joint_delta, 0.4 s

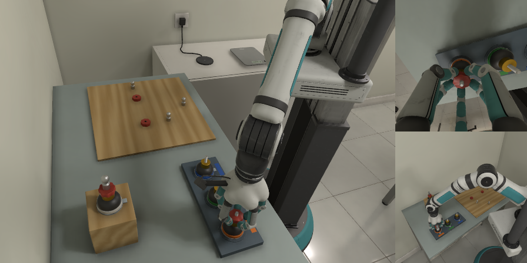R joints -69 50 82 0 47 -154, 286 582 79, 0 0 -100, -73 -68 0, 31, tips 0 -22 148, 23 -8 148, 14 20 147, -14 20 148, -22 -7 147. Torso joints 777. Base. Camera 410 992 668, -2 -77 -64, -100 -5 8

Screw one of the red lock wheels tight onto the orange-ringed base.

R500504497500500978483t500512494i482507491m490489492r509487492l513503493 B500500500
